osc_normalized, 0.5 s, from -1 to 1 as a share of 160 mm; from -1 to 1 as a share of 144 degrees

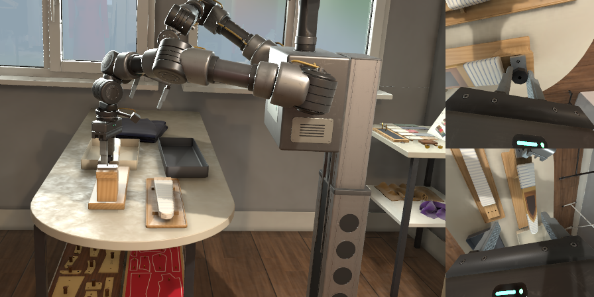R 537 -139 310, 33 9 -94, 93 11 34, 86. L 636 37 155, 0 0 -100, 29 96 0, 29. Base. Camera 384 1603 614, -6 -97 -25, -100 5 6

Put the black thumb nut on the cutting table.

[0.000, 0.000, 0.000, 0.000, 0.000, 0.000, -0.57, -0.271, 0.454, -0.101, 0.000, 0.000, -0.115, 0.65, 0.000, 0.000, 0.000]
